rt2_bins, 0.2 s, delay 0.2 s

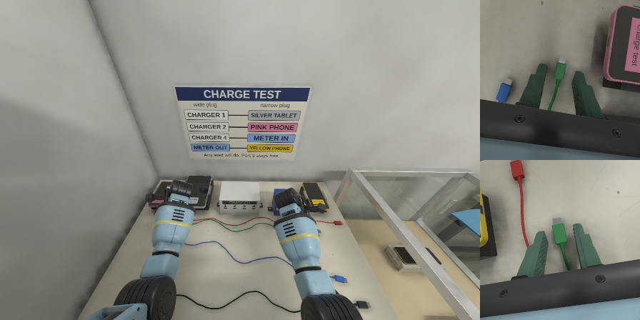R 479 -293 18, -5 -62 -78, -100 7 1, 34. L 523 323 17, 2 52 -85, 100 -7 -1, 34. Base. Camera 108 0 632, 81 0 -59, 0 -100 0

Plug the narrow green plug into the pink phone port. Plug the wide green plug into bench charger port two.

0 128 128 128 128 128 128 175 128 128 128 128 128 128 176 128 128 128
